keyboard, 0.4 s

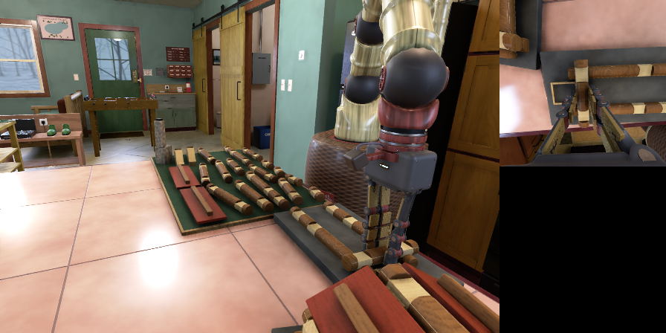R 231 280 438, 0 100 1, -35 -1 94, 24. Camera 331, 0 30 95, 100 -1 0

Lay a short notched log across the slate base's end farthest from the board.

> z12
